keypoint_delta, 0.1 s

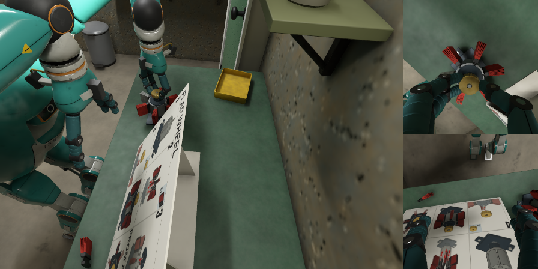R -195 372 306, 0 100 0, 13 0 99, 126, tips 0 -75 146, 12 74 147, -12 74 147. L -110 476 563, 1 100 -1, 71 -1 -70, 24, tips 0 20 145, 12 -20 146, -12 -21 146. Base. Camera 591, 5 77 64, 100 -6 0

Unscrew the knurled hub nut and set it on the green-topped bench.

R499500500 L499498501496500524503500480t500472486i500521492m500522491 B500500500
